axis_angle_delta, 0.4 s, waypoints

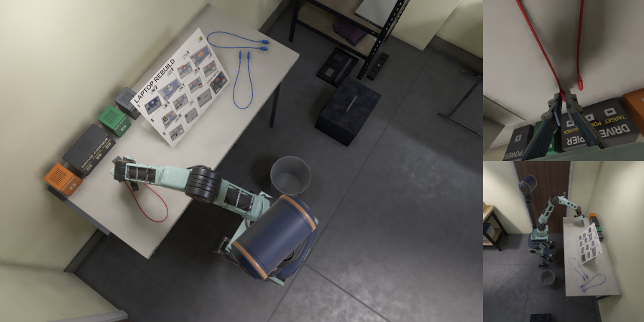R 635 113 47, 44 -15 -89, 24 97 -4, 10. Base. Camera -42 269 1501, 18 -28 -94, -85 -53 0

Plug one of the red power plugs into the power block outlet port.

position: 0.8 -2.9 2.9; rotation: -0.95 0.22 0.24 16.3; gripper: 0.0
base: 0.0 0.0 0.0
